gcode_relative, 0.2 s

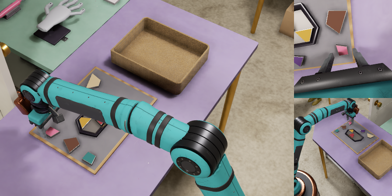R 856 264 49, 0 0 -100, -32 95 0, 59. Camera 0 584 1301, 46 -42 -79, -66 -75 1

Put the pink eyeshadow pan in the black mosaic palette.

G91 G1 X0.5 Y-0.4 Z-8.5 A0.0 B0.0 C0.0 S49.2
